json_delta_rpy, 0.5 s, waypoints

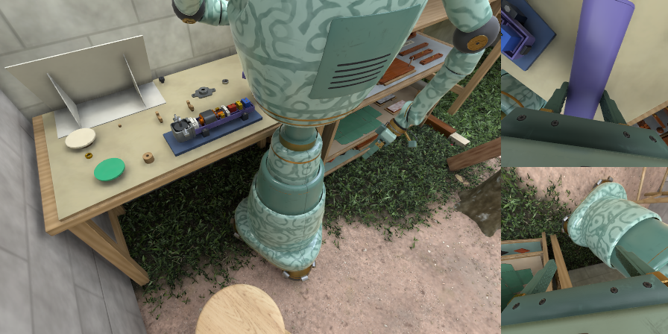R -23 -343 644, 11 45 -89, -53 78 32, 110. L 294 -34 865, 1 0 -100, 73 -69 1, 57. Base. Camera -528 354 1408, 60 -21 -77, -34 -94 -1

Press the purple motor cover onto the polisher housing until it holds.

{"right": {"position": {"x": -0.1, "y": 0.0, "z": 0.1}}, "left": {"position": {"x": -3.6, "y": 66.6, "z": 13.9}, "rotation": {"roll": 0.1, "pitch": 0.8, "yaw": -32.4}, "grip": 0.42}, "base": {"forward": 0.0, "left": -0.1, "turn_left": 0.0}}
